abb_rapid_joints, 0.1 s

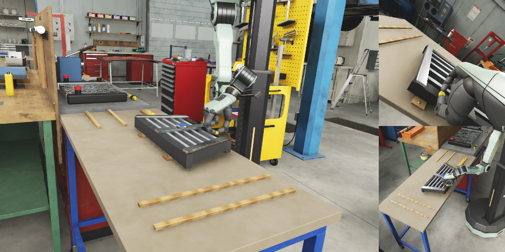R joints -99 14 102 -38 -95 59, 117 546 55, 6 7 -100, 86 50 9, 3, tips 22 40 127, 24 69 130, 8 54 76, -14 51 67. Torso joints 684. Base. Camera 206 1646 398, 1 -96 -28, -100 -3 5
MoveAbsJ [-99.1,14.1,102.2,-38.3,-95.2,58.6], vmax, fine, tool0;
g_MoveTo 2.7;
Set_thumb [22.1,39.7,127.0];
Set_index [24.4,68.8,130.2];
Set_middle [8.2,54.1,76.2];
Set_ring [-13.5,51.4,67.0];
Set_torso [684.4];
Set_base [0.0,0.0,0.0];

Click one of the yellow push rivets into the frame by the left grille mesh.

MoveAbsJ [-99.1,14.2,102.7,-38.5,-96.1,57.9], vmax, fine, tool0;
g_MoveTo 3.4;
Set_thumb [22.1,38.6,126.9];
Set_index [24.9,69.3,130.3];
Set_middle [8.2,54.1,76.3];
Set_ring [-13.5,51.4,68.1];
